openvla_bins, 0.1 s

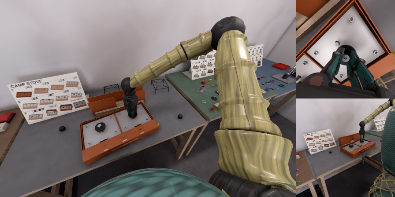R -112 94 765, -1 74 68, 87 34 -36, 19. Base. Head -18 43. Camera 691, 0 -74 -68

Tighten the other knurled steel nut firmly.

128 128 128 128 158 155 38 128 128 128 128 128
